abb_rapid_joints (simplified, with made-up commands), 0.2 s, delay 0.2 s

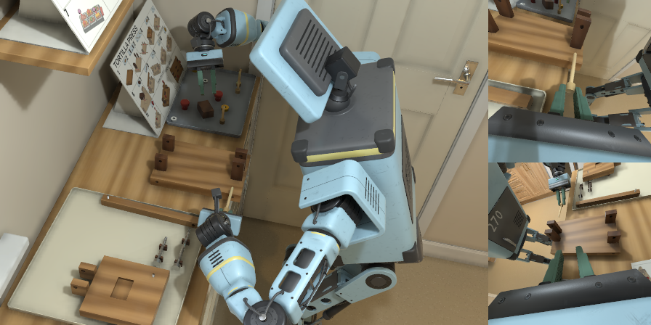R joints 100 54 -63 91 -48 91 -58, 472 -211 211, -30 72 -62, 95 25 -17, 25. L joints 72 71 -68 133 -74 43 -48, 336 136 63, -2 -81 -59, -100 2 2, 17. Torso joints 428. Base. Camera 220 1237 1380, 5 -71 -71, -98 -18 10
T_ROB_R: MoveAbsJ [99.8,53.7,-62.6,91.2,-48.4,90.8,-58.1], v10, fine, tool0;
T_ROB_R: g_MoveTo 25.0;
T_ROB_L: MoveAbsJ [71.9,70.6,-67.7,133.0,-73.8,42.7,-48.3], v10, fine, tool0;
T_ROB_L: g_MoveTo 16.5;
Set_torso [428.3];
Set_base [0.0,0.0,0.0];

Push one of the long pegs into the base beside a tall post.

T_ROB_R: MoveAbsJ [105.1,58.7,-67.6,101.9,-58.1,85.5,-26.2], v300, fine, tool0;
T_ROB_L: MoveAbsJ [69.4,71.3,-69.5,132.8,-78.4,41.3,-49.4], v50, fine, tool0;
T_ROB_L: g_MoveTo 0.0;
Set_base [0.1,0.1,0.0];
